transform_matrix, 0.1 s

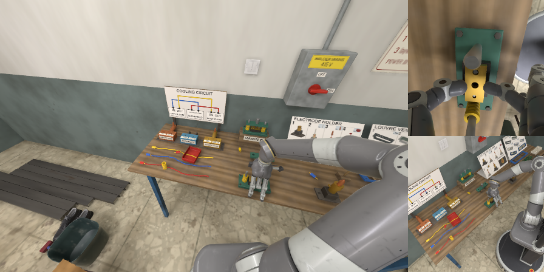R 474 -159 52, 7 -2 -100, -96 27 -8, 25, tips 0 -27 159, 30 103 174, 0 22 160, -30 94 176. Base. Camera 26 154 746, 78 -2 -63, -3 -100 0
matrix: -0.266 -0.961 0.072 0.474 -0.964 0.265 -0.023 -0.159 0.003 -0.076 -0.997 0.052; gripper: 0.025; thumb: 0.000 -0.027 0.159; index: 0.030 0.103 0.174; middle: 0.000 0.022 0.160; ring: -0.030 0.094 0.176
base: 0.000 0.000 0.000

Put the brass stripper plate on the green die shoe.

matrix: -0.266 -0.961 0.073 0.474 -0.964 0.265 -0.023 -0.159 0.003 -0.076 -0.997 0.046; gripper: 0.011; thumb: 0.000 -0.011 0.150; index: 0.030 0.108 0.170; middle: 0.000 0.000 0.149
